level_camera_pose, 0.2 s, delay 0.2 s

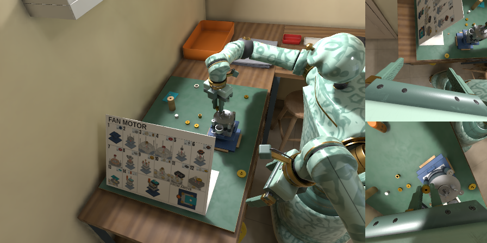R 70 736 782, 0 100 0, 72 0 -69, 19. L 139 593 334, -40 86 30, 58 -1 81, 110. Base. Camera 1728, -8 72 69, 99 11 0
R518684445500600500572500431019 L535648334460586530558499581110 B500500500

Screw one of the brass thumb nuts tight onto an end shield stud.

R518684445500600500599500485034 L535648333
